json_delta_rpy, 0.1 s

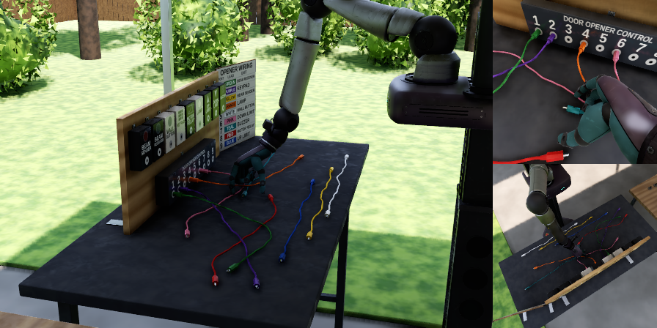R 542 13 21, -11 47 -87, 99 -1 -14, 51, tips 15 0 124, 16 89 126, 7 43 74, -10 41 66, -21 39 60. Base. Camera 82 1642 645, 26 -92 -31, -96 -27 0

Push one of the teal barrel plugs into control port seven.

{"arm": {"position": {"x": 1.5, "y": 0.2, "z": 1.0}, "rotation": {"roll": 0.1, "pitch": -1.2, "yaw": 0.1}, "grip": 0.56, "index": {"index_x": 0.1, "index_y": 1.4, "index_z": -0.8}}}
